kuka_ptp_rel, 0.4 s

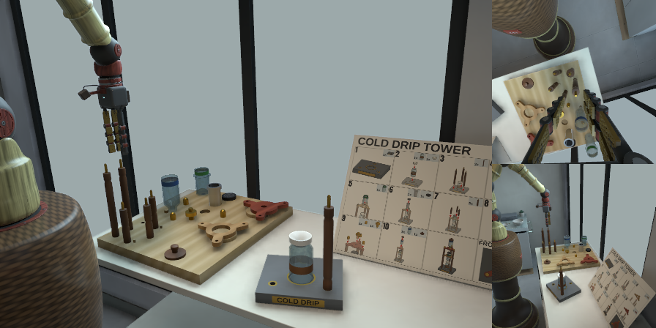R joints -32 0 31 108 -1 41 32, 421 241 1103, 1 -1 -100, 0 100 -1, 42. Torso joints 338. Base. Camera -122 -916 1403, 64 71 -29, 73 -68 -4

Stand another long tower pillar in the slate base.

PTP_REL {A1 -0.53, A2 0.44, A3 0.23, A4 -0.20, A5 0.28, A6 -0.41, A7 0.31}
